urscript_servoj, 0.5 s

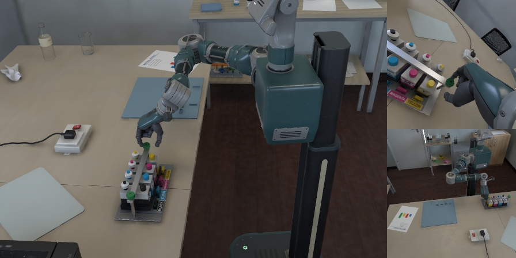R joints 82 46 -90 130 44 -89 92, 475 -80 861, 1 1 -100, 99 -13 1, 22, tips 15 25 124, 16 80 127, 6 43 75, -10 40 66, -21 39 60. Torso joints 603. Base. Camera 313 1151 1768, 1 -82 -57, -100 3 -5
servoj([1.4249, 0.8113, -1.5774, 2.2631, 0.7625, -1.5518, 1.5986])
rq_move(198)
set_thumb([0.015, 0.025, 0.124])
set_index([0.016, 0.080, 0.127])
set_middle([0.006, 0.043, 0.075])
set_ring([-0.010, 0.040, 0.066])
set_little([-0.021, 0.039, 0.060])
set_torso([0.603])
set_base([0.000, 0.000, 0.0000])

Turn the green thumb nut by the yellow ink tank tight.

servoj([1.4223, 0.8193, -1.5604, 2.1672, 0.7828, -1.4933, 1.5154])
rq_move(212)
set_thumb([0.016, 0.025, 0.124])
set_index([0.015, 0.068, 0.125])
set_base([-0.001, -0.001, -0.0027])
